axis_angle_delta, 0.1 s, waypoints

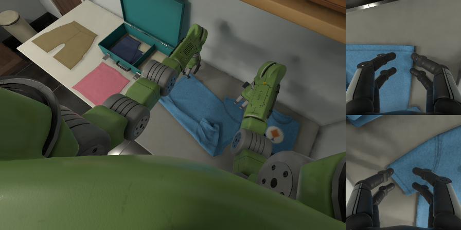R 501 -299 832, -1 0 -100, -80 60 0, 37, tips 18 -26 147, 18 26 146, -18 27 146, -18 -27 146. L 636 16 835, 0 1 -100, 80 -59 0, 29, tips 18 22 147, 18 -23 146, -18 -23 147, -18 23 147. Base. Camera 89 10 1539, 34 7 -94, 20 -98 0

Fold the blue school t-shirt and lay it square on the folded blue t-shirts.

right position: 0.0 0.0 -1.9; rotation: 0.52 0.85 0.10 0.6; gripper: 3.7; thumb: 0.0 0.0 0.0; index: 0.0 0.0 0.0; middle: 0.0 0.1 0.0; ring: 0.0 0.0 0.0
left position: 0.1 0.0 -1.9; rotation: -0.55 -0.73 0.41 0.1; thumb: 0.0 0.0 0.0; index: 0.0 0.0 0.0; middle: 0.0 -0.1 0.0; ring: 0.0 0.0 0.0
base: 0.0 0.0 0.1
